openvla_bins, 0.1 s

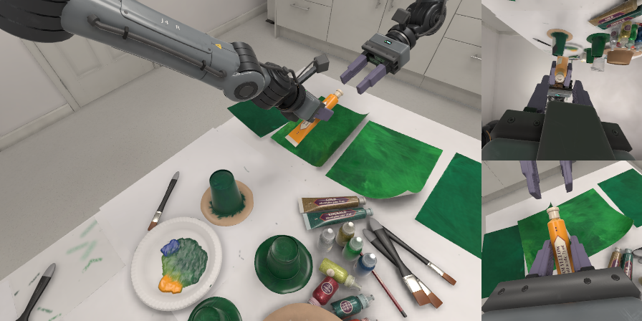R 199 -125 655, 70 9 70, 50 65 -58, 33. L 277 -192 647, -72 68 14, 47 63 -62, 44. Base. Camera 659, -9 -63 -77

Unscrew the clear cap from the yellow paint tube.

128 128 128 128 128 128 74 126 129 128 128 128 128 120 128 128 128
